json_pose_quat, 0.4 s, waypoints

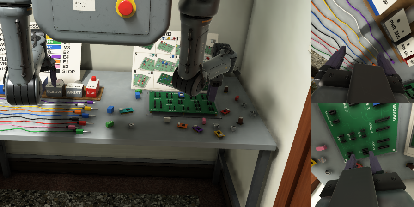R 434 -407 64, 0 6 -100, 100 -6 0, 40. L 380 320 102, 0 0 -100, 64 -77 0, 94. Base. Camera -847 -104 696, 88 -4 -47, -1 -100 5
{"right": {"position": [0.434, -0.407, 0.064], "rotation": [0.020, -0.726, -0.687, -0.022], "gripper": 0.040}, "left": {"position": [0.380, 0.320, 0.102], "rotation": [0.002, 0.941, 0.340, -0.001], "gripper": 0.094}, "base": [0.000, 0.000, 0.000]}

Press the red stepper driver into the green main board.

{"right": {"position": [0.404, -0.457, 0.062], "rotation": [0.034, -0.486, -0.873, -0.020]}, "left": {"position": [0.380, 0.320, 0.103]}}
